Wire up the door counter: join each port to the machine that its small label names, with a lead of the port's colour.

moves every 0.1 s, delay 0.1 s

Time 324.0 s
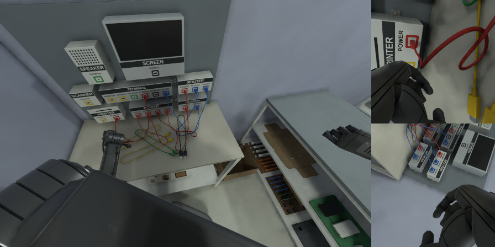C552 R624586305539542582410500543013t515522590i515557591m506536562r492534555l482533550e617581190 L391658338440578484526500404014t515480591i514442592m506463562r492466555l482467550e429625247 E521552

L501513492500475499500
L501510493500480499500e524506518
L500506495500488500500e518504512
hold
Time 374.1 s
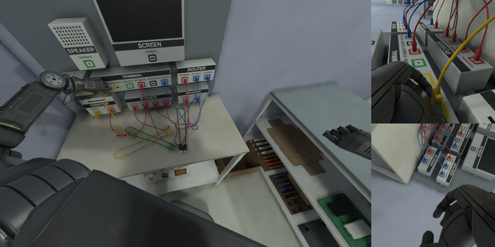C552 R624586305539542582410500543013t515522590i515557591m506536562r492534555l482533550e617581190 L398599381487569571402502481006t516474591i515449592m506462552r491463546l482465543e382572274 E521552

Lt500502500i500498500
Lt499503500i500498500
L500499499t500503500i500497500
Lt499503500i499496500m500501504r500502503l500501503
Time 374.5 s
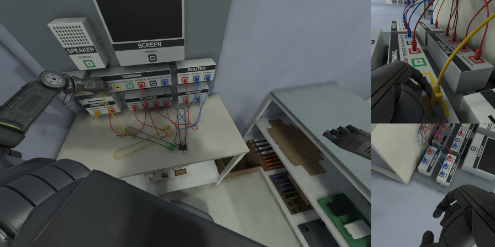C552 R624586305539542582410500543013t515522590i515557591m506536562r492534555l482533550e618581189 L398599381487569571402502481009t516476591i515447592m506462552r491463546l482465543e382572274 E521552

Lt499501500i499497500m500502506r500501503
Lm500502506r500501504l500501505
Lm500500505
L500500497497500499500m499499504r500502504
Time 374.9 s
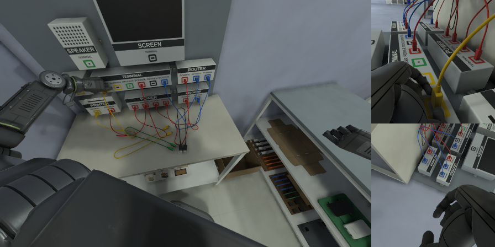C552 R624586305539542582410500543013t515522590i515557591m506536562r492534555l482533550e617581189 L398599381487569571402502481012t515478591i514443592m506464558r491465550l482466546e382572274 E521552

L501501494492500499500
L502501490486500498500t499499500m500500502r500501503l500500501e498484506
L502501487482499498500e498480509
L502501487481499498500i500501500m500500501r500500502
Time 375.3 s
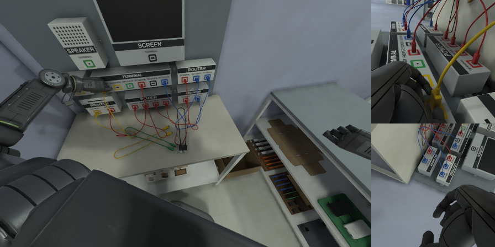C552 R624586305539542582410500543013t515522590i515557591m506536562r492534555l482533550e618581189 L398600379488575565402502481012t515478591i514443592m505464561r491467554l481466548e381570274 E521552

L502502488484500498500l501500501
L501501492488500498500
hold
Ll500501501
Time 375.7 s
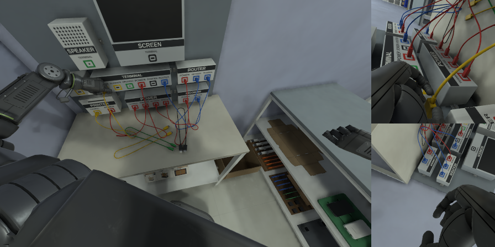C552 R624586305539542582410500543013t515522590i515557591m506536562r492534555l482533550e617581189 L399601375490587549402500480011t514477591i514444592m505464562r491467555l482466549e381564277 E521552

hold
hold
Lt501495500i501505500
hold
Lt500496500i500505500
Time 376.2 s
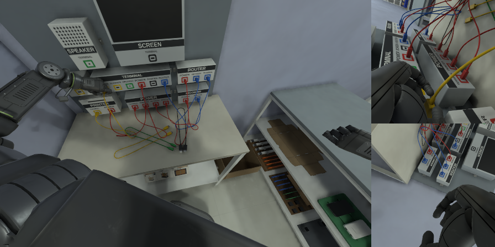C552 R624586305539542582410500543013t515522590i515557591m506536562r492534555l482533550e617581189 L399601374491588547402500480008t514475591i515446592m505464562r491467556l482467550e381563278 E521552

Li501506500
Lt500499500i500501500
L500500498t500499500i500500499
Lt500498500
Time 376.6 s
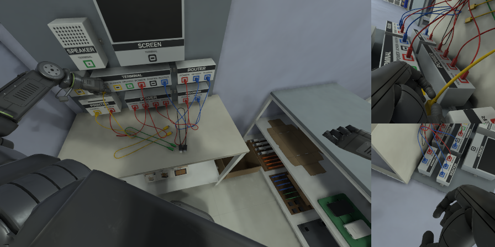C552 R624586305539542582410500543013t515522590i515557591m506536562r492534555l482533550e617581189 L399601374491588547402500480003t515472591i515449593m505464562r491467556l482467550e381563278 E521552

Lt500496500
L500499499t500496500
Lt500496499
Lt500496499
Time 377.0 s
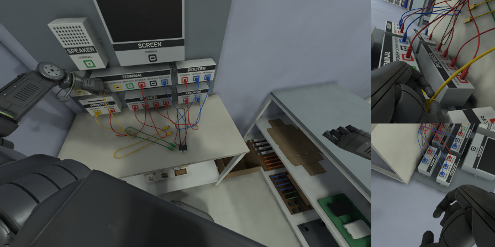C552 R624586305539542582410500543013t515522590i515557591m506536562r492534555l482533550e618581189 L399601374491588547402500480000t515469591i515449592m505464562r491467556l482467550e381564278 E521552

Lt500497500
Lt500497500
Lt500499500
Lt500500499i501503499r500500499l501500499
Lt500499498i501504498m500500497r500500498l501500498
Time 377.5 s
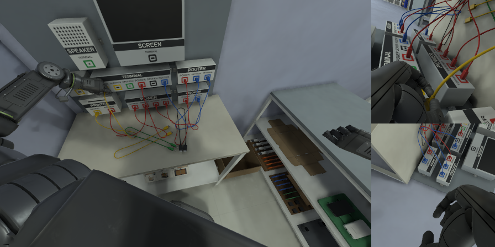C552 R624586305539542582410500543013t515522590i515557591m506536562r492534555l482533550e618581189 L399601374491588547402500480000t515466591i515448592m505464562r491467556l482467550e381564278 E521552

Lt500498498r500500497
Lt500498499i500503499l501500498
Lm500500497r500500498l500500498
L500498498r500500498l500500498
L500497499
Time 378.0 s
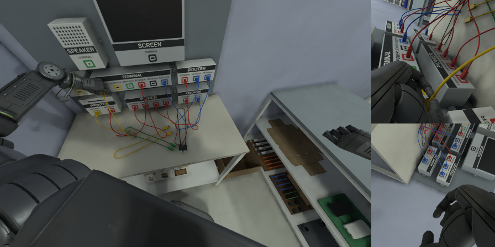C552 R624586305539542582410500543013t515522590i515557591m506536562r492534555l482533550e617581189 L399601374491588547402500480000t515466590i515450591m505463559r492467553l482467548e381563278 E521552

L499498501m500500499r500499498l500499499
L499498502
L498499503
L498500504t499497499m500500499r500499499l500499499
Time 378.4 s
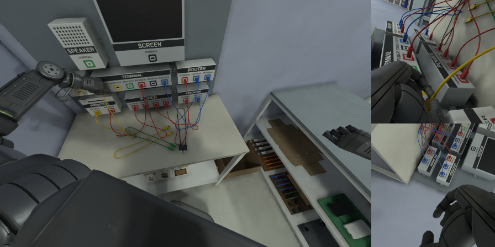C552 R624586305539542582410500543013t515522590i515557591m506536562r492534555l482533550e617581190 L398601375491588547402500480000t516466590i515450591m505463557r492466551l482466546e381563279 E521552

L497501506t499496498i500503498m500499498
Li500504499r500499498l500499498
Lt500495498m500500498
Li501505498m500500498r500499498
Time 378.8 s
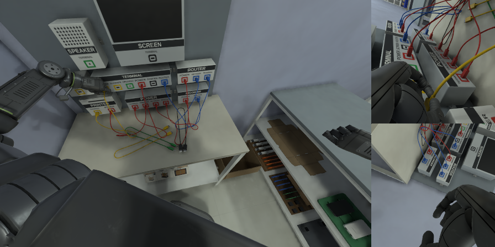C552 R624586305539542582410500543013t515522590i515557591m506536562r492534555l482533550e617581190 L398601376491588547402500480000t516466589i515451590m505463555r492465549l482465545e381562280 E521552

Lt500495497i501506498l500500499
hold
Lr500499499
L499500502
L499499500
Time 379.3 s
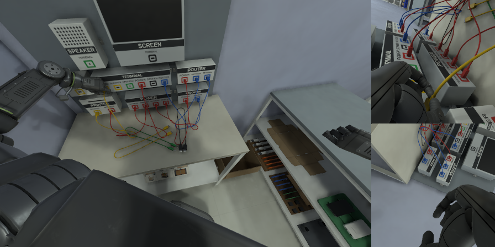C552 R624586305539542582410500543013t515522590i515557591m506536562r492534555l482533550e617581190 L398601376491588547402500480000t516466589i516451590m505463553r492464547l481465543e381562281 E521552

L499499498
L500499498
L500499497
hold
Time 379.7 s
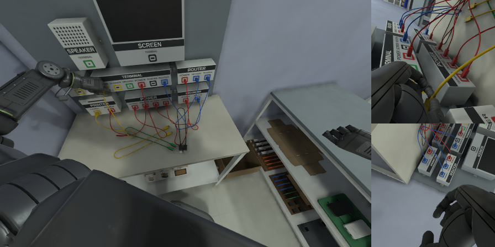C552 R624586305539542582410500543013t515522590i515557591m506536562r492534555l482533550e618581189 L398601375491588547402500480000t516466589i515451591m505463553r492464547l481465543e381563279 E521552

L500499498t500495498i501504498
Lt500497499i500502499
Lt500498499m500500501r500501501l501500501
Li500502499m500500502r500501502
Ll501501502
Lt500498499
Lt500501500i500499500m500500502r500500502
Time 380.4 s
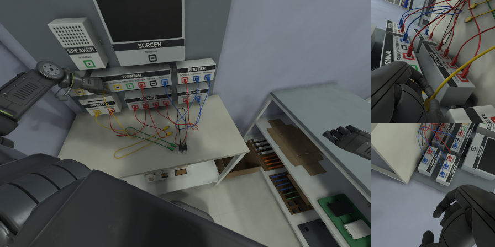C552 R624586305539542582410500543013t515522590i515557591m506536562r492534555l482533550e617581189 L398601375491588547402500480000t515466590i515451591m505463555r492465549l482466545e381563279 E521552

Lt499508501i499495500m500501504r500501504l500500501
Lt499512500i499492500m500500504r500500504l500501505
Lt499511500i499493500m500499503
Lt500507500m500500504r500500502
hold
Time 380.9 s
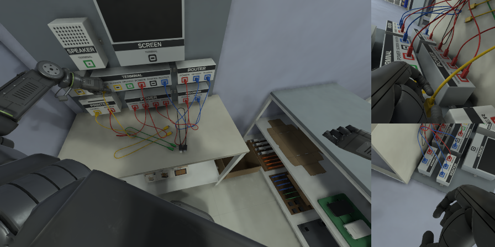C552 R624586305539542582410500543013t515522590i515557591m506536562r492534555l482533550e617581189 L398601375491588547402500480010t514476590i514444591m505463559r492465553l482467549e381563279 E521552

hold
Lr500501501
hold
L500498498
L502491493
L503482486
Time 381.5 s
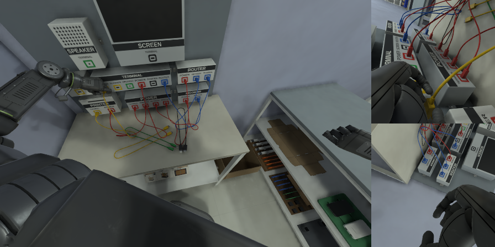C552 R624586305539542582410500543013t515522590i515557591m506536562r492534555l482533550e617581189 L398601375491588547402500480014t514479590i514442591m505463562r492466555l482467550e381563279 E521552

L506476473
L507475461501501500500
L509477449503502501500e497527459
L512479441506503501500e498525450
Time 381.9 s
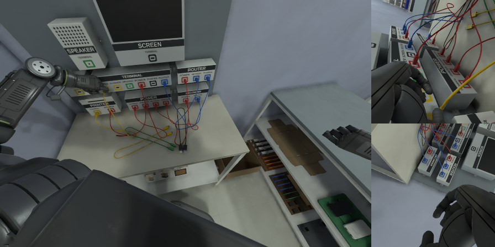C552 R624586305539542582410500543013t515522590i515557591m506536562r492534555l482533550e617581189 L400594367491587548402500480014t514479590i514442591m505463562r492466555l482467550e381569272 E521552

L520483440510506501500e503529448
L529486445513507501500e510535454
L544491463514508500500
L556496482513508500500
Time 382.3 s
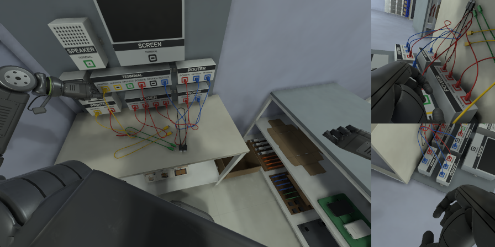C552 R624586305539542582410500543013t515522590i515557591m506536562r492534555l482533550e618581190 L406587348492581557401500486014t514479590i514442591m505463562r492466555l482467550e382580255 E521552

L565499497512508499500
L567500503512508498500
L568500504513508498500e501501511
L567500504513508498500e499497516
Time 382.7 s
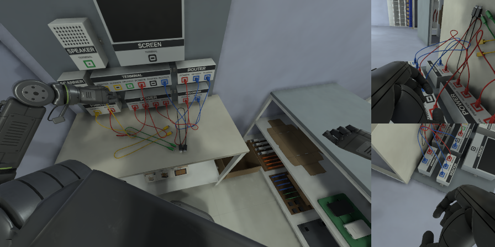C552 R624586305539542582410500543013t515522590i515557591m506536562r492534555l482533550e617581190 L427586345497572570400502494014t514479590i514442591m505463562r492466555l482467550e384586253 E521552

L568500503513508498500e498493522
L567500503513508497500e498491527
L568500504513508497500
L568500504513508498500
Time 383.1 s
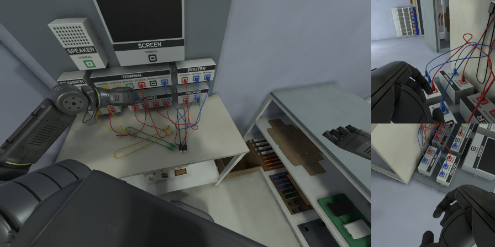C552 R624586305539542582410500543013t515522590i515557591m506536562r492534555l482533550e617581190 L450586347504560580400503503014t514479590i514442591m505463562r492466555l482467550e383584260 E521552

L568500504513508498500
L567500503513509498500e511490553
L565501503513508498500e524513551
L565501504513508498500e540538546
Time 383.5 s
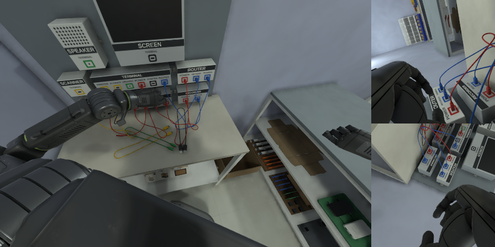C552 R624586305539542582410500543013t515522590i515557591m506536562r492534555l482533550e617581190 L474585349512547587401504512014t514479590i514442591m505463562r492466555l482467550e384578276 E521552

L567501504513508498500e552552541
L569500504513509499500e560552536
L568500504513508499500
L566500503513508499500
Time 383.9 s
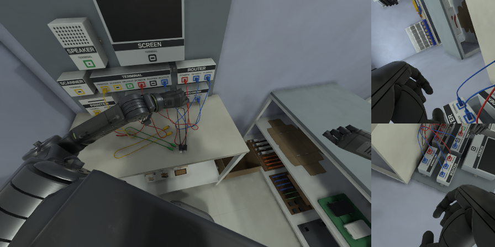C552 R624586305539542582410500543013t515522590i515557591m506536562r492534555l482533550e617581189 L497585352520533592402503521014t514479590i514442591m505463562r492466555l482467550e401594291 E521552

L556500502511507499500
L544500501509506500500
L526500500
L512501499
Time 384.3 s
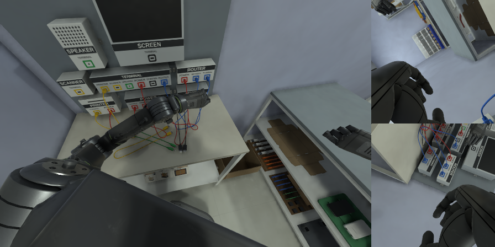C552 R624586305539542582410500543013t515522590i515557591m506536562r492534555l482533550e617581189 L517585353528520594404501528014t514479590i514442591m505463562r492466555l482467550e419604298 E521552

L503500499501501499500
L499500499
hold
hold
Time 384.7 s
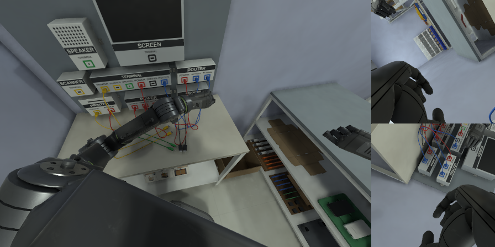C552 R624586305539542582410500543013t515522590i515557591m506536562r492534555l482533550e617581189 L521585353529517594405500530014t514479590i514442591m505463562r492466555l482467550e422605299 E521552

hold
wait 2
L497499500
hold
hold
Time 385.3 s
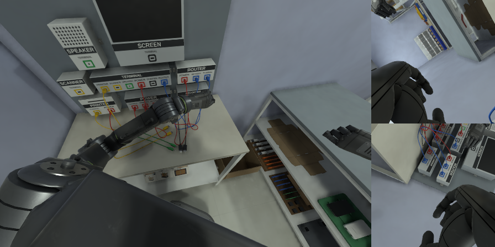C552 R624586305539542582410500543013t515522590i515557591m506536562r492534555l482533550e617581189 L520585353530517594405500530014t514479590i514442591m505463562r492466555l482467550e421605299 E521552

L499500499
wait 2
Le507508495
L499499499e518520486
Le530531476
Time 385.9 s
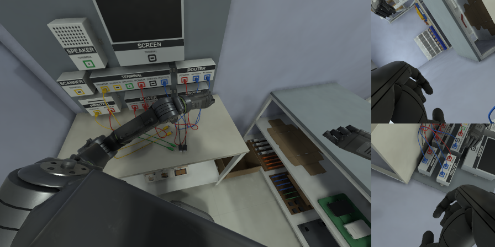C552 R624586305539542582410500543013t515522590i515557591m506536562r492534555l482533550e617581189 L520585353530517594405500530014t514479590i514442591m505463562r492466555l482467550e421606298 E521552

Le539536470
Le546535467
Le552532465
Le558526464
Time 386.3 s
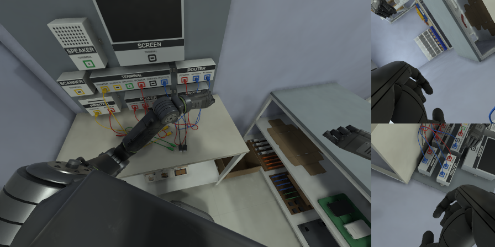C552 R624586305539542582410500543013t515522590i515557591m506536562r492534555l482533550e617581189 L520585353530517594405500530014t514479590i514442591m505463562r492466555l482467550e433617289 E521552

Le562521464
Le561514467
Le543507478
hold
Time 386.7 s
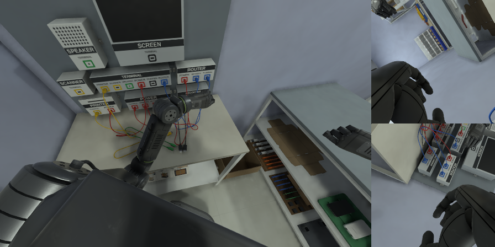C552 R624586305539542582410500543013t515522590i515557591m506536562r492534555l482533550e617581189 L520585353530517594405501531014t514479590i514442591m505463562r492466555l482467550e453625277 E521552

hold
hold
hold
L499500499
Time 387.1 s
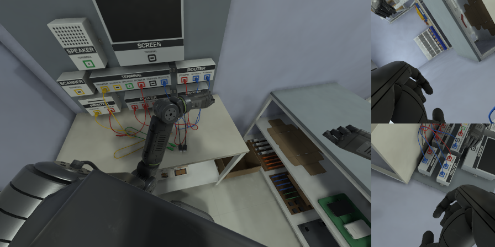C552 R624586305539542582410500543013t515522590i515557591m506536562r492534555l482533550e617581189 L520585353530517594405500530014t514479590i514442591m505463562r492466555l482467550e459626274 E521552

E492500
E469500
E436500
E402500
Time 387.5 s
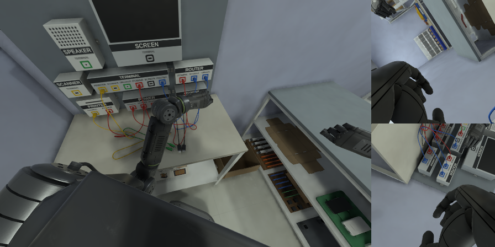C552 R621586309536542583408500540013t515522590i515557591m506536562r492534555l482533550e618581193 L516585354526517595404500527014t514479590i514442591m505463562r492466555l482467550e457626273 E519552

E379500
E373500
E384500
E411500
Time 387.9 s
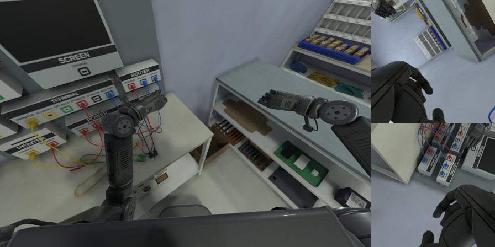C552 R576586354497542591400500496013t515522590i515557591m506536562r492534555l482533550e623581248 L461585348483517597402500482014t514479590i514442591m505463562r492466555l482467550e443626249 E493552

hold
hold
hold
hold
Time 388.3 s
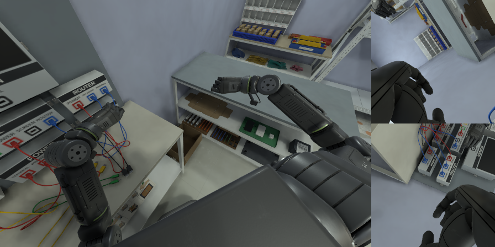C552 R536586370470542586406500467013t515522590i515557591m506536562r492534555l482533550e612581283 L428585331455517587411500454014t514479590i514442591m505463562r492466555l482467550e440626232 E476552

hold
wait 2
R500498498 L499498498
R500492498e500493500 L499493498e501493501
R499484498e500484500 L499484498e501484501
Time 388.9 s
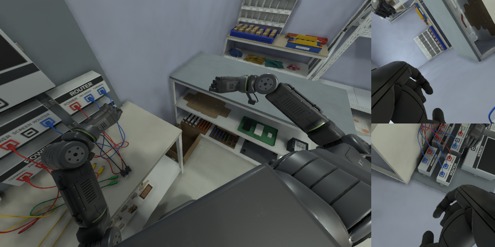C552 R534586371469542585406500466013t515522590i515557591m506536562r492534555l482533550e612581284 L427585331454517587412500453014t514479590i514442591m505463562r492466555l482467550e440626231 E475552

R499475498e500476501 L500475499e501476502
R499470498e500473501 L500470498e499473503
R500469498e500472502 L500470498e499473504
R500473499e500474501 L499474498e499475501
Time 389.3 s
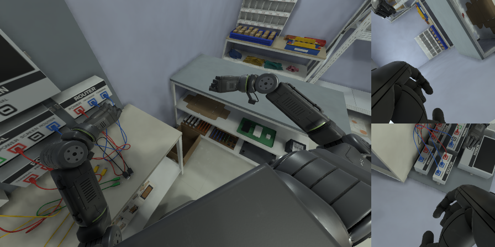C552 R534585370469542585406500466013t515522590i515557591m506536562r492534555l482533550e612582284 L427584331454517587412500453014t514479590i514442591m505463562r492466555l482467550e440627232 E475552

R499482499e499479499 L499482499e501478497
hold
hold
R500499498
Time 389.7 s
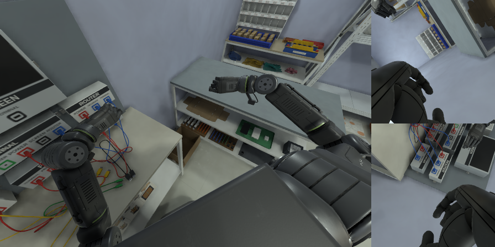C552 R534586371469542585406500466013t515522590i515557591m506536562r492534555l482533550e612582284 L427585331454517587412500453014t514479590i514442591m505463562r492466555l482467550e440626231 E475552

hold
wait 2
B500501504
B500502512
B499503521
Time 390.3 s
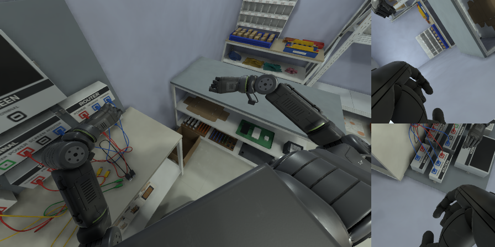C552 R534586370469542585406500466013t515522590i515557591m506536562r492534555l482533550e611582284 L427585331454517587412500453014t514479590i514442591m505463562r492466555l482467550e440626231 E475552

B499504530
B498506539
B498507547
B498508555
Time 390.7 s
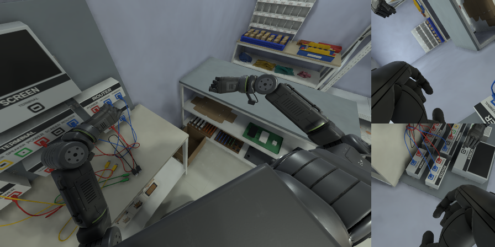C552 R534586370469542585406500466013t515522590i515557591m506536562r492534555l482533550e611581284 L427585330454517587412500453014t514479590i514442591m505463562r492466555l482467550e440626231 E475552

B498509562
B497510568
B496511573
B496511577
